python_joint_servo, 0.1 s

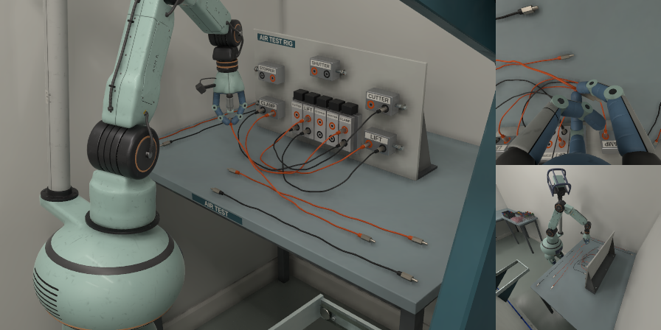R joints -22 14 106 -6 54 -27, 403 157 139, -3 -4 -100, 61 79 -4, 14, tips 0 27 99, 8 1 143, -9 1 143. Torso joints 249. Base. Camera -644 -1115 778, 59 68 -43, 74 -67 -4
arm.servo_j([-0.382, 0.239, 1.855, -0.103, 0.939, -0.474])
arm.gripper.move(0.014)
arm.move_thumb(0.000, 0.027, 0.099)
arm.move_index(0.008, 0.001, 0.143)
arm.move_middle(-0.009, 0.001, 0.143)
torso.move(0.249)
base.move(0.000, 0.000, 0.000)

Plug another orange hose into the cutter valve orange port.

arm.servo_j([-0.353, 0.251, 1.816, -0.090, 0.947, -0.364])
arm.gripper.move(0.000)
arm.move_index(-0.004, 0.000, 0.136)
arm.move_middle(0.003, -0.001, 0.136)
